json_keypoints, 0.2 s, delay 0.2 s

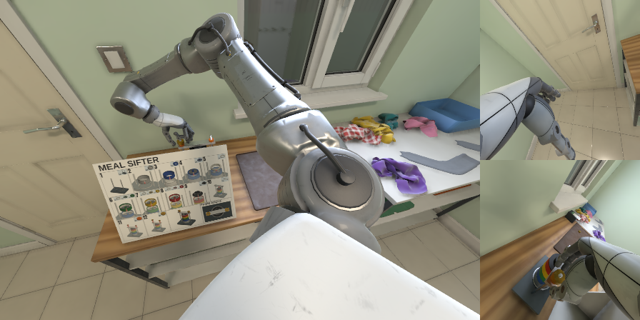R 638 -325 201, 0 1 -100, -45 -89 0, 40, tips 14 23 134, 26 79 135, 7 79 136, -11 43 71. L 490 450 371, 0 0 -100, -100 0 0, 104, tips 9 10 133, 25 -112 135, 6 -113 135, -11 -113 131. Base. Head -51 45. Camera 106 -62 627, 44 -55 -71, -78 -62 0
{"right": {"points": [638.8, -326.2, 320.7, 651.9, -298.4, 200.8, 624.8, -352.3, 200.6], "thumb": [14.0, 22.6, 134.0], "index": [25.7, 79.0, 135.4], "middle": [6.9, 79.3, 135.6], "ring": [-10.7, 43.5, 71.4]}, "left": {"points": [490.8, 450.3, 491.0, 428.6, 450.0, 371.2, 552.3, 450.0, 370.8], "thumb": [8.8, 9.9, 133.1], "index": [24.9, -112.5, 134.8], "middle": [6.5, -112.6, 135.3], "ring": [-11.4, -113.3, 131.3]}, "base": [0.0, 0.0, 0.000], "head": [-0.898, 0.787]}

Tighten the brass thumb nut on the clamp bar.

{"right": {"points": [638.1, -325.3, 322.6, 639.1, -295.2, 202.5, 637.3, -355.9, 202.6], "thumb": [14.0, 21.8, 134.0], "index": [25.4, 79.4, 135.6]}, "left": {"points": [489.9, 449.7, 491.5, 427.9, 449.6, 371.6, 551.6, 449.6, 371.5]}, "head": [-0.895, 0.786]}
